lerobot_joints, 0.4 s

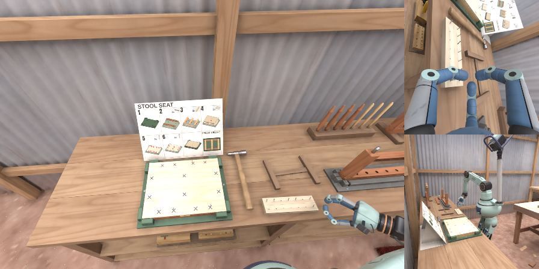R joints 74 61 103 57 79 -109, 267 -292 881, 64 67 -38, 76 -46 46, 16, tips 0 -16 133, 14 8 133, -14 8 132. Torso joints 313. Base. Head -5 48. Camera 47 204 1564, 67 -6 -74, -9 -100 0
{"j1.pos": 73.9, "j2.pos": 61.1, "j3.pos": 102.8, "j4.pos": 57.2, "j5.pos": 79.1, "j6.pos": -109.3, "grip.pos": 11, "thumb_x.pos": 0.0, "thumb_y.pos": -15.5, "thumb_z.pos": 132.9, "index_x.pos": 13.9, "index_y.pos": 7.9, "index_z.pos": 132.7, "middle_x.pos": -13.8, "middle_y.pos": 8.0, "middle_z.pos": 132.4, "t1.pos": 313.2, "forward.pos": 0.0, "left.pos": 0.0, "turn_left.pos": 0.0, "pan.pos": -4.9, "tilt.pos": 48.0}

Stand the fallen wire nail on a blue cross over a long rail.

{"j1.pos": 65.1, "j2.pos": 49.5, "j3.pos": 110.0, "j4.pos": 41.8, "j5.pos": 61.5, "j6.pos": -91.0, "grip.pos": 11, "thumb_x.pos": 0.0, "thumb_y.pos": -15.6, "thumb_z.pos": 132.9, "index_x.pos": 14.1, "index_y.pos": 7.9, "index_z.pos": 132.7, "middle_x.pos": -14.0, "middle_y.pos": 8.0, "middle_z.pos": 132.4, "t1.pos": 313.1, "forward.pos": 0.0, "left.pos": 0.0, "turn_left.pos": 0.0, "pan.pos": -4.9, "tilt.pos": 48.0}
